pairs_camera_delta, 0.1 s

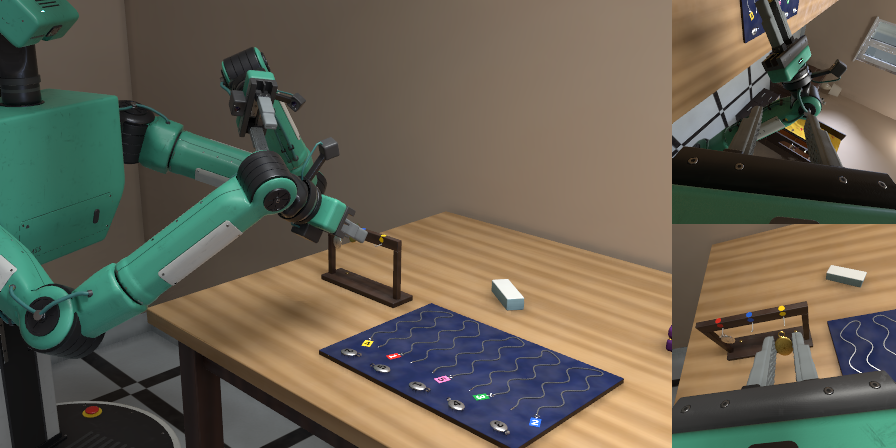R 27 14 1323, 60 35 72, 68 25 -69, 19. L -117 -145 1375, 24 66 -71, 26 -75 -61, 48. Camera 1366, -1 -95 -31

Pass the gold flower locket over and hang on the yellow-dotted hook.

R: position x=+14 y=+13 z=+18 rotation rx=-0.4 ry=+0.0 rz=+0.2 grip=-4 | L: position x=+0 y=+0 z=+0 rotation rx=+0.1 ry=+0.0 rz=+0.0
